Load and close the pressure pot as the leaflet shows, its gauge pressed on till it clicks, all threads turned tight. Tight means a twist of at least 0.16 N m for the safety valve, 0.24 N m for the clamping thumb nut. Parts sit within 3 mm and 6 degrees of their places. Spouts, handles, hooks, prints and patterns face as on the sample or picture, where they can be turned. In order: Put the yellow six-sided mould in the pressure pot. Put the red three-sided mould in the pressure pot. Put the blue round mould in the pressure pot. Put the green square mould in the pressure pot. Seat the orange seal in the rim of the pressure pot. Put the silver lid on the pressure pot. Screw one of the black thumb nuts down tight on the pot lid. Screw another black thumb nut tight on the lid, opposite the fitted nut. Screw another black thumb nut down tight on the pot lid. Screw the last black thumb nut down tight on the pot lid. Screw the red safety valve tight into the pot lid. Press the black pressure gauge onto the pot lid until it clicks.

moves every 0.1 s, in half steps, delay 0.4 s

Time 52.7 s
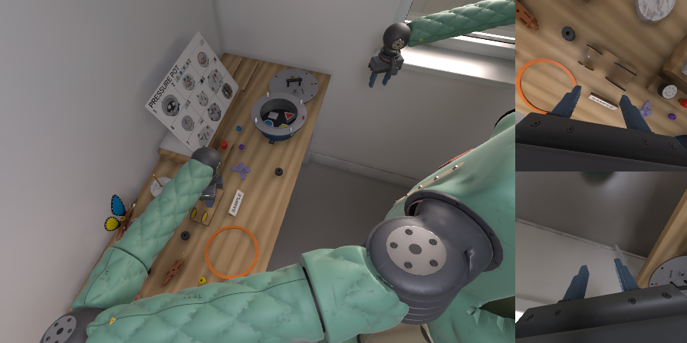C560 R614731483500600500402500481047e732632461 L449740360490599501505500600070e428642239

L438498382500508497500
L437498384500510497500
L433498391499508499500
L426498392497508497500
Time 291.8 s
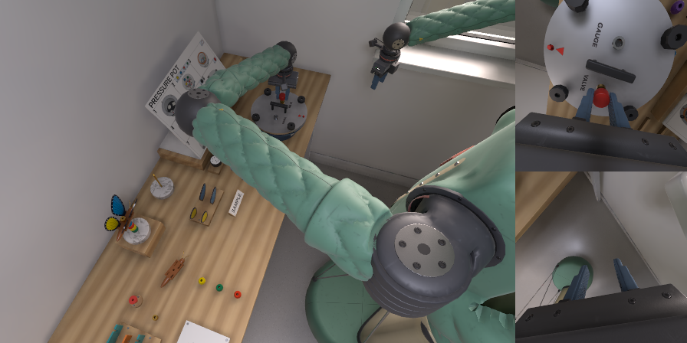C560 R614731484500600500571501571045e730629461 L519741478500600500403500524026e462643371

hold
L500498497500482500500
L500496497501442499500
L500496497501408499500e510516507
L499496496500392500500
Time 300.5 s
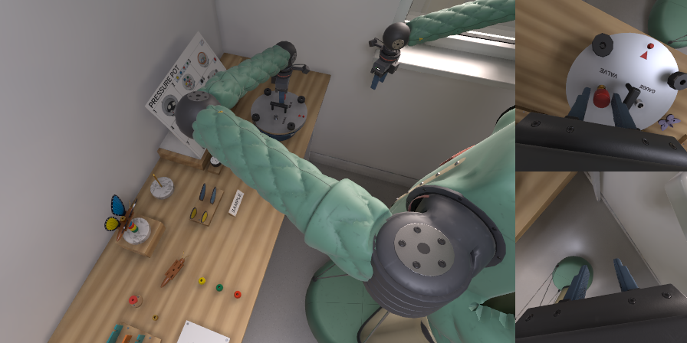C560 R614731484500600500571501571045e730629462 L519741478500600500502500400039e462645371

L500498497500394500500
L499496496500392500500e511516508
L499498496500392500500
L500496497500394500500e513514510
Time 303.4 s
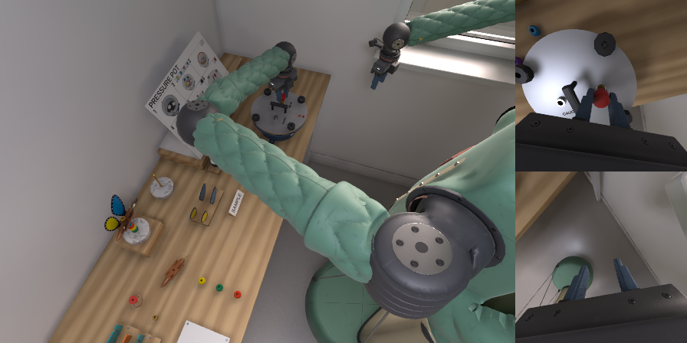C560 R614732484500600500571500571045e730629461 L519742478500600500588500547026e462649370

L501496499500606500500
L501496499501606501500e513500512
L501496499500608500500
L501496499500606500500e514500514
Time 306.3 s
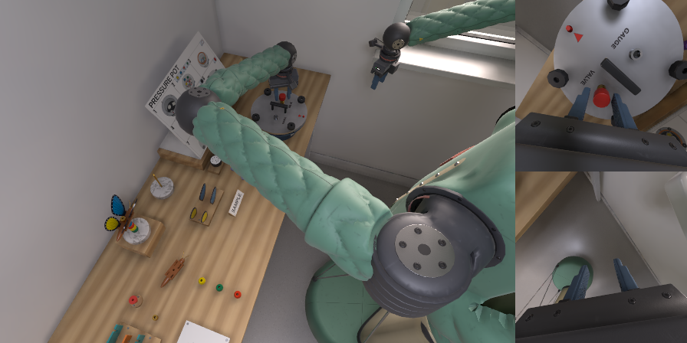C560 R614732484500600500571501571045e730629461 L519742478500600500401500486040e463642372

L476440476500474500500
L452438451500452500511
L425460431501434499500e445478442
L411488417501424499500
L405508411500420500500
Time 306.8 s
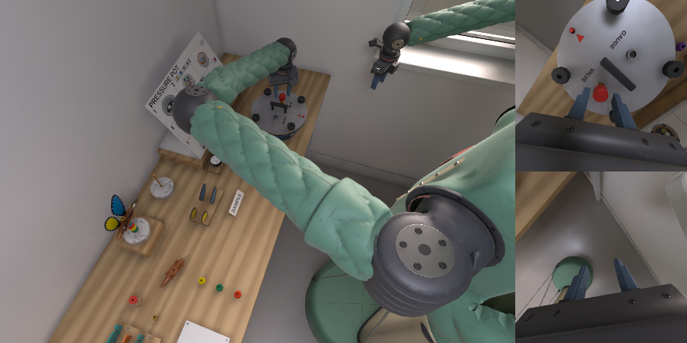C560 R614732484500600500571501571045e730629462 L517734476500600500402500478040e460638369

L404514410499420501500e448510422
L405516411499418499500e452510420
L405516411499414499500e453512413
L405516411500414500500e457512412
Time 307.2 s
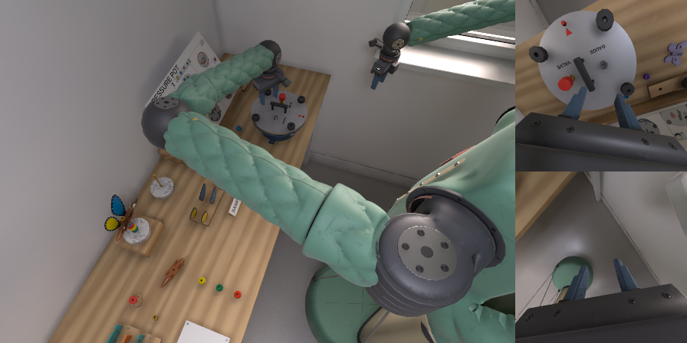C560 R614731483500600500571500571045e730629461 L499730460500600501427500432051e445635352

L405518411500416500500e463514414
L405518411500420500500e467514413
L405522411499422499500e473516418
L409532415499424499500e479520424
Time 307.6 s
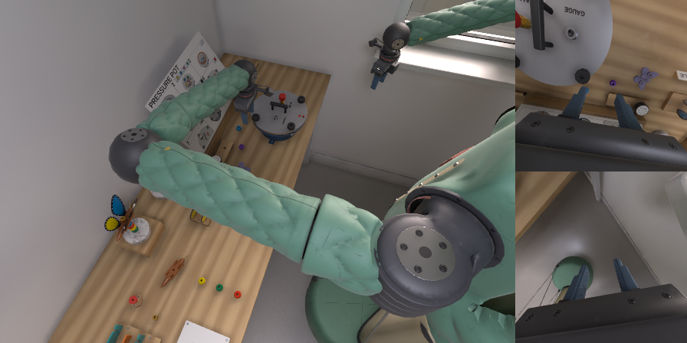C560 R614731484500600500571501571045e731629461 L479734442500600500480500402051e433635331

L415548421500428500500e485528432
L438560443499442501500
L463566464499458501500
L484558482500476500500
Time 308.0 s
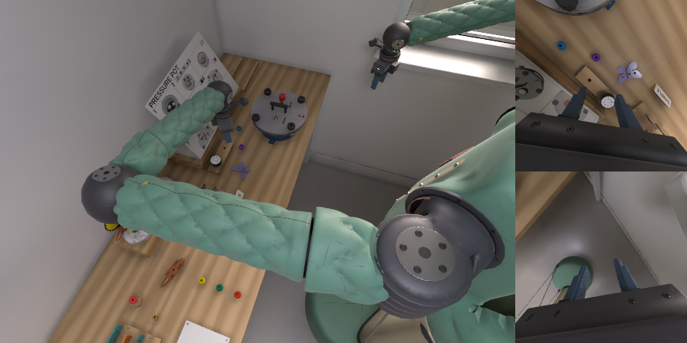C560 R614731483500600500571500571045e731629461 L459740424501600500537500407051e426637310

L494544492
L500524497
L500512497
L500502497
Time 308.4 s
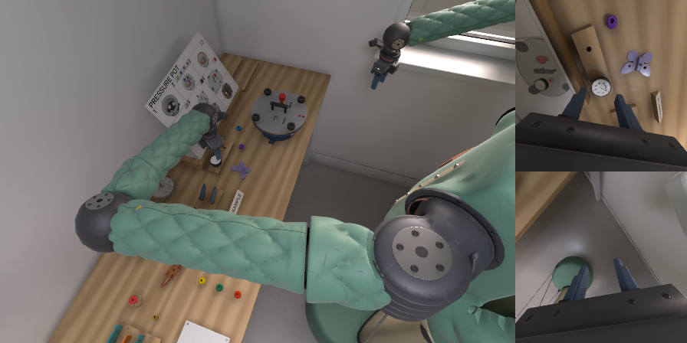C560 R614732484500600500571501571045e731629461 L450753415500600500565500424051e426644303

hold
L500498497
hold
hold
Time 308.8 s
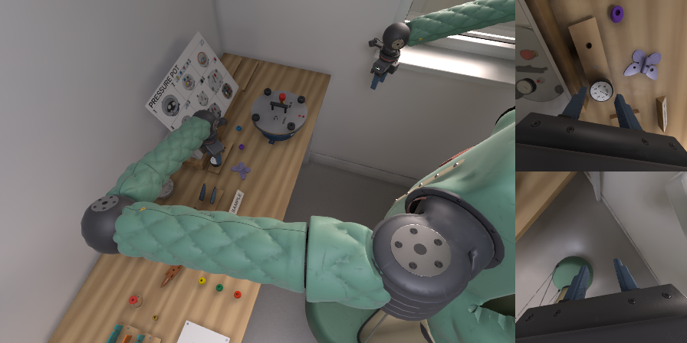C560 R614731484500600500571501571045e731629461 L450757415500600500565500424051e426646303

hold
L500506497
L501516496
L501522496e506512520
L501524496
L500522497
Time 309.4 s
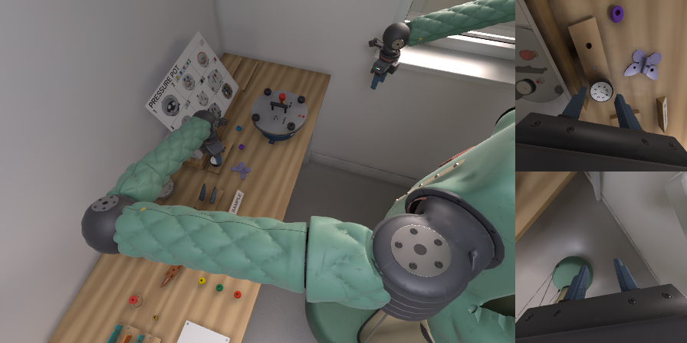C560 R614732484500600500571501571045e730629461 L450758415500600500565500424051e426646303

L501518499
L501508499
hold
L499498496
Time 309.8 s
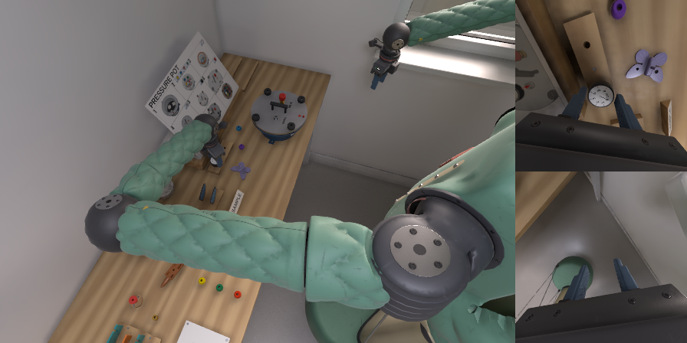C560 R614732484500600500571501571045e731629461 L450763415500600500565500424051e427648305

L499498496500500500460
L500498497500500500460
L500496497500500500460
L499496499501500501490
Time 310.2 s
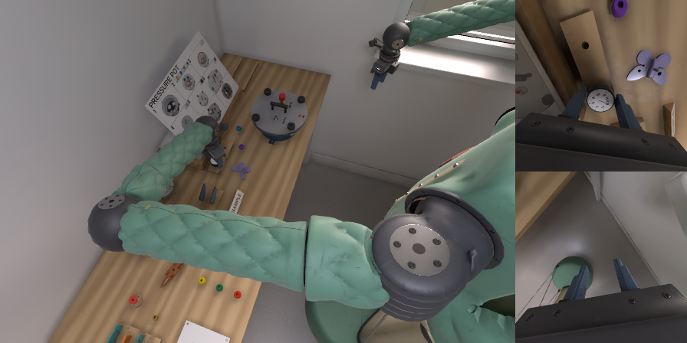C560 R614731484500600500571501571045e731629461 L450765415500600500565500424051e427649305

L499498499501500501490
L500498497500500500490
hold
hold
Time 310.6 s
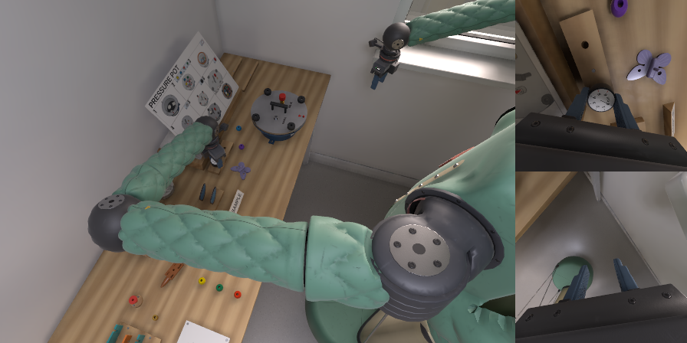C560 R614732484500600500571501571045e731629461 L450765415500600500565500424044e427649305

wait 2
L500478497
L500454497
L503420500e494466497
L511398503e494454503
L529384516e497454514
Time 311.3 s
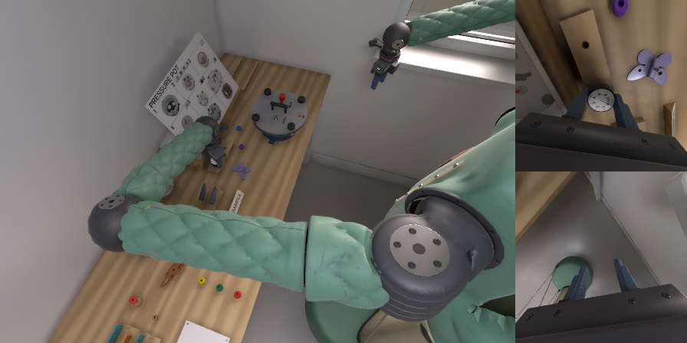C560 R614732484500600500571501571045e731629461 L450765415500600500565500424044e427649305

L550392532e503464534
L574422549e514478569
L593452562e521488587
L605478570e530504601
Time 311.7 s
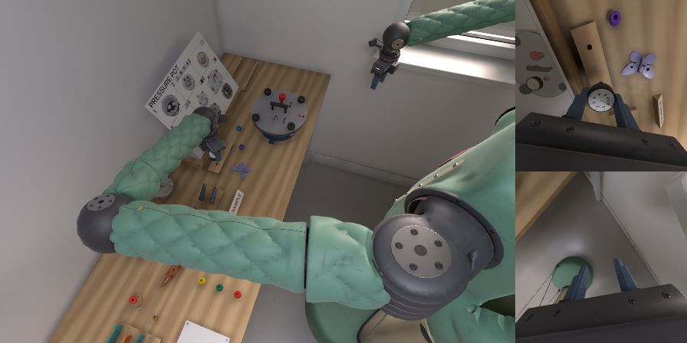C560 R614731484500600500571500571045e731629461 L451747416500600500565500424044e425639303

L609490571e537512608
L610496573e545518612
L606496569e549520608
L610496570e554520608
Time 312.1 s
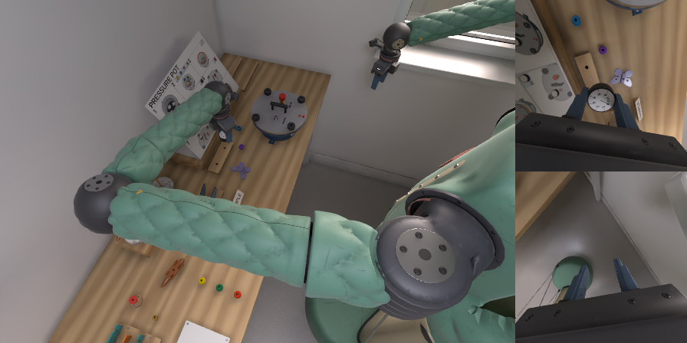C560 R615732484500600500571501571045e730629461 L468733428500600500565500424044e428635317

L604498567e557520602
L592500561e557516594
L573504548
L549512530
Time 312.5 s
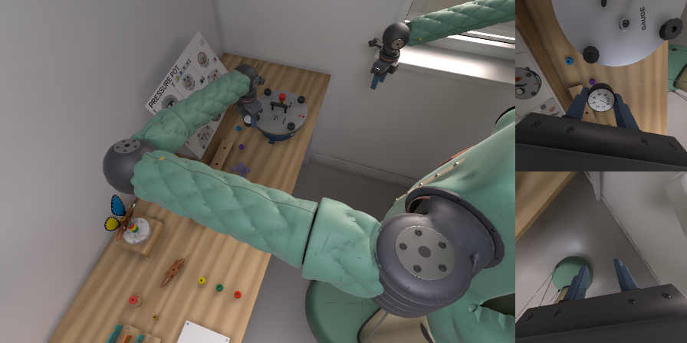C560 R614732484500600500571501571045e730629461 L491733444500600499565500424044e438637339

L521520512
L507518501
L500510497
L500502497
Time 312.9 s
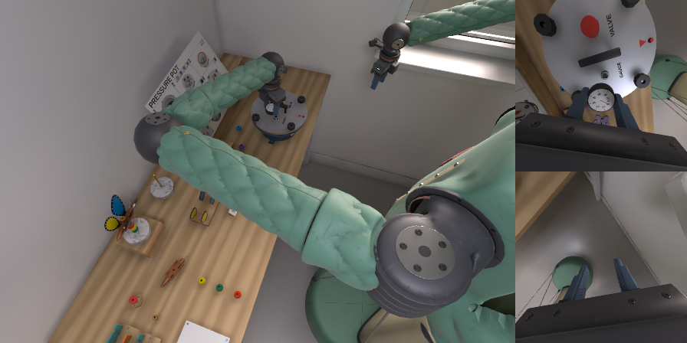C560 R615732484500600500571501571045e730629461 L510734456500600499565500424044e447640353

hold
hold
hold
hold
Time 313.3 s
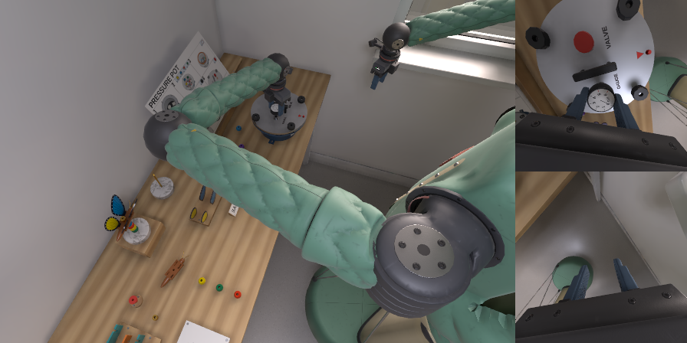C560 R614731484500600500571500571045e730629461 L511738457500600500565500424044e448642354

hold
hold
L499500496
L499504496500498500500
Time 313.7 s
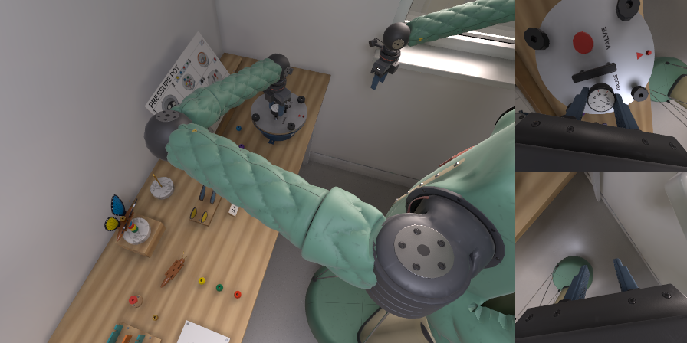C560 R615732484500600500571501571045e731629461 L511738457500600500565500424044e448642355

L499506496
L499506496500498500500
L500508497
L500508497
L500510497
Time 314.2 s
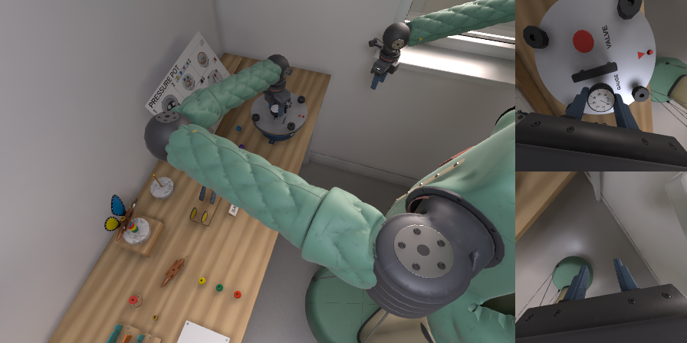C560 R614731484500600500571501571045e730629461 L511739457500600500566500425044e448643354

L500512497
hold
hold
L499514499
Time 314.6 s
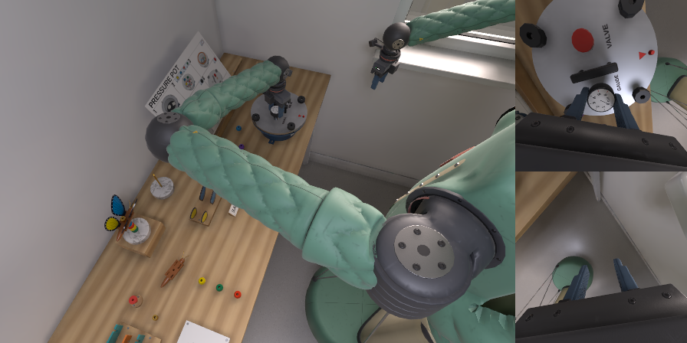C560 R615731483500600500571500571045e730629461 L511740457500600500566500425044e448644354

L499516499
L499520499
L499526499
L499530499
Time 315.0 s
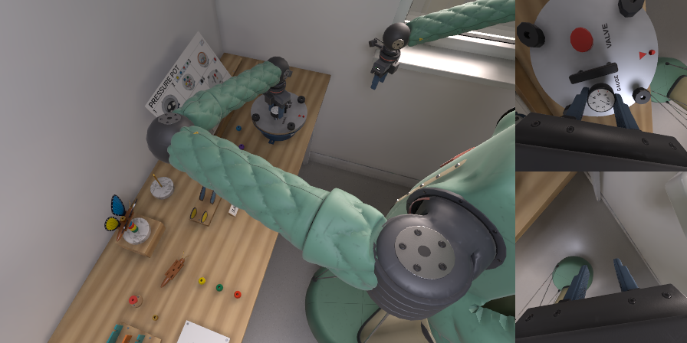C560 R614732484500600500571501571045e730629462 L511741457500600499566499425044e448644355

L499532499
L499530499
hold
hold
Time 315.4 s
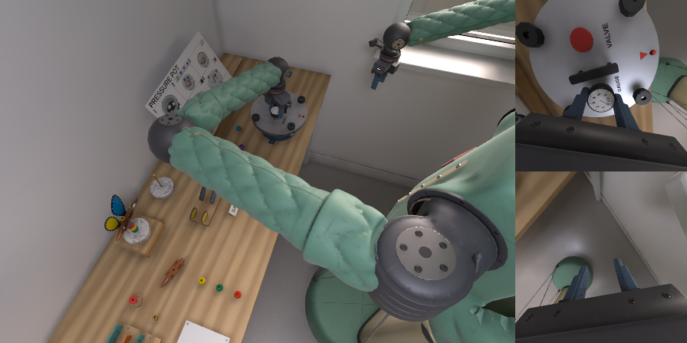C560 R615731483500600500571500571045e730629462 L511741457500600499566499425044e449645355

L499516499e509510508
L499508499e506504506
L499500499e506498508
L499494499e506498508
L500492497e504504504
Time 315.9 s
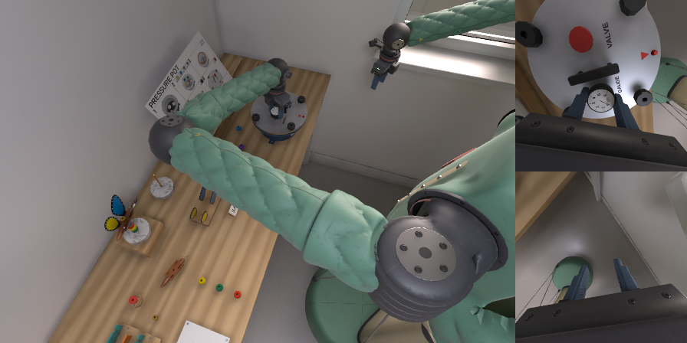C560 R614732483500600500571501571045e730629462 L511742457500600499566499425044e449646355

Le506506506
hold
hold
hold
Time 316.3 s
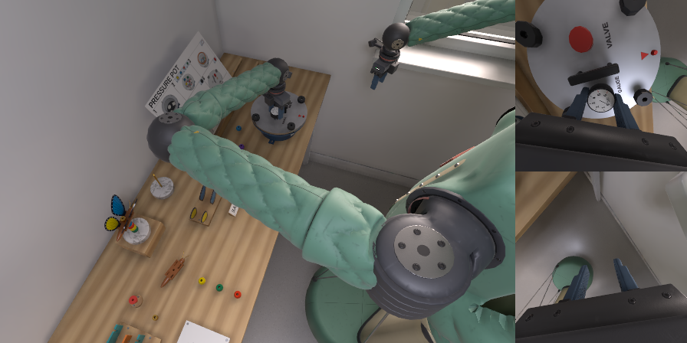C560 R614732484500600500571501571045e730629462 L511742457501600499566499425044e448644355

hold
L500496497500500500500
hold
hold
hold
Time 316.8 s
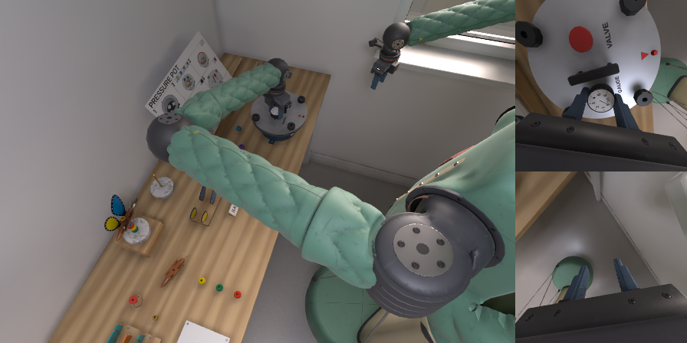C560 R614731484500600500571501571045e730629461 L511742457500600499566499425044e448644355

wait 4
L500496497500500500511
hold
hold
hold
L500494497
L500474497501500501500
L499448496
L493418487
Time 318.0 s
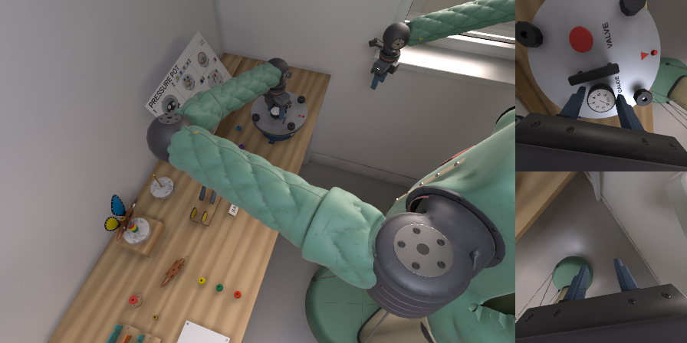C560 R614731484500600500571501571045e730629461 L511742457500600499566499425055e448644355

L485400472e478452476
L469402440e462448450
L457424415e455458432
L452444409e455468423
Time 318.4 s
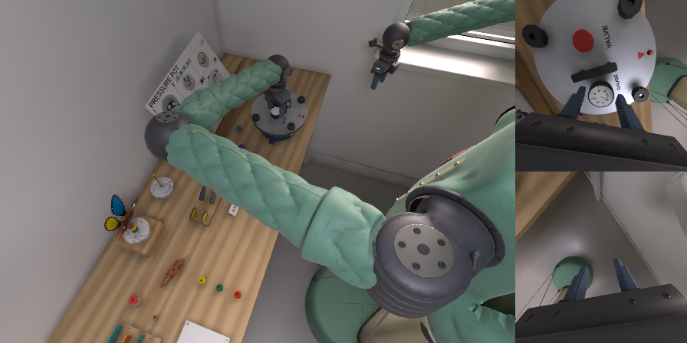C560 R614732484500600500571501571045e730629461 L511735457500600500566500425055e446640353

L459460422
L468472441
L479482461
L490488476
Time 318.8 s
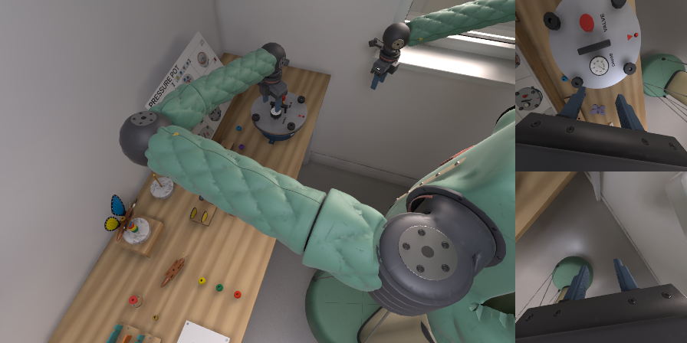C560 R614732483500600500571501571045e731629461 L504717444499600500566501425055e436629338

L494492486
L497496492
hold
hold
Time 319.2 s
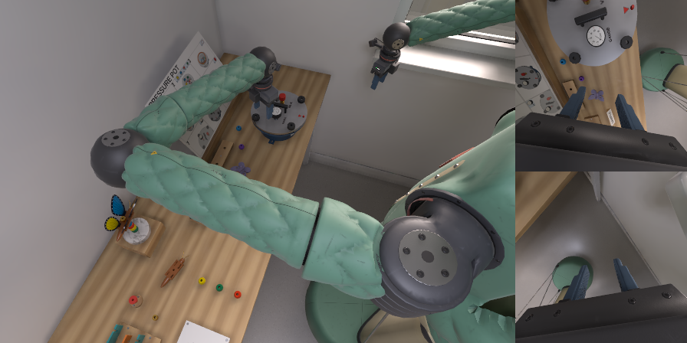C560 R614731484500600500571500571045e731629461 L498712433500600500566500425055e432626329

hold
hold
hold
hold
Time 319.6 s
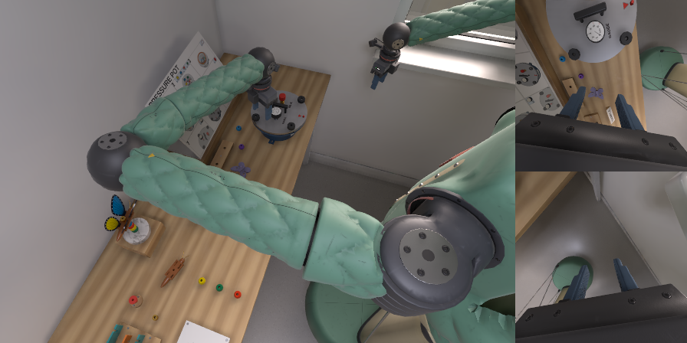C560 R614732484500600500571501571045e730629461 L498711432500600500566500425055e432626328

hold
hold
hold
hold
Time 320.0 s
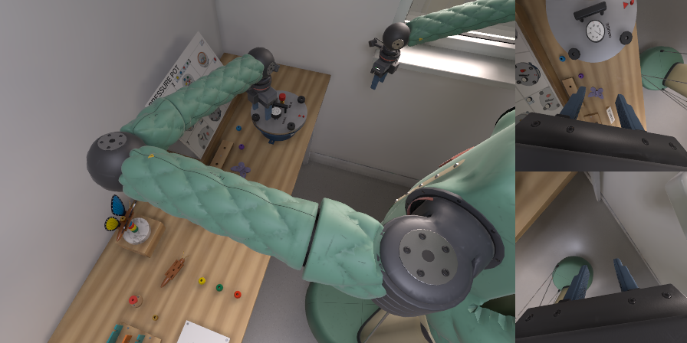C560 R614731484500600500571501571045e730629461 L498711432500600500566500425055e432626328

hold
hold
hold
hold
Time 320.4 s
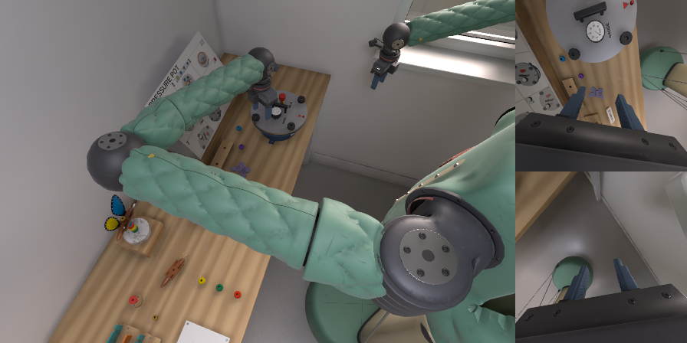C560 R614731484500600500571501571045e730629461 L498711432500600500566500425055e432626328

done
